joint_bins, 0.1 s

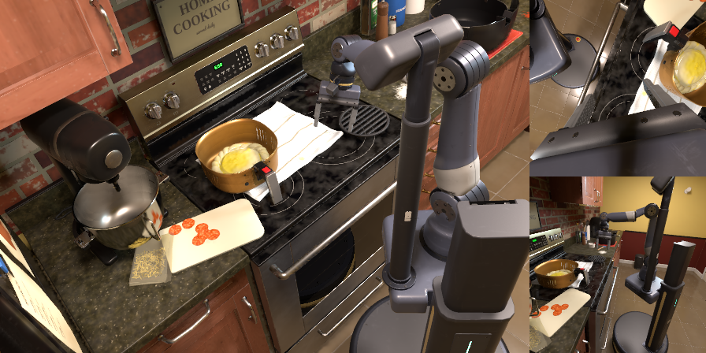R joints -42 15 83 18 85 44, 297 313 1143, -24 21 -95, 9 98 19, 89. Torso joints 513. Camera -771 302 2010, 70 16 -70, 8 -99 -14

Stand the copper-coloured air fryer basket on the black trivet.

129 133 132 143 123 124 193 128
